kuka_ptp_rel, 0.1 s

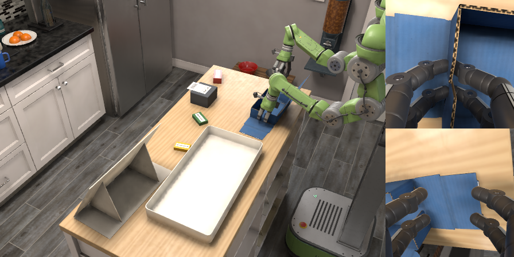R joints 15 0 50 59 142 147 -143, 521 -230 966, 1 35 -94, -25 -91 -34, 51, tips 19 -33 147, 18 34 147, -18 34 147, -18 -34 146. L joints -13 -24 58 69 145 111 -110, 485 95 905, 21 -7 -98, 3 -100 8, 0, tips 17 5 146, 18 -7 145, -18 -6 145, -18 6 145. Torso joints 799. Base. Camera 20 1624 2133, 39 -66 -64, -87 -50 -1

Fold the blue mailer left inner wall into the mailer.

R: PTP_REL {A1 0.18, A2 0.71, A3 0.39, A4 -1.40, A5 0.10, A6 -0.09, A7 -3.69}
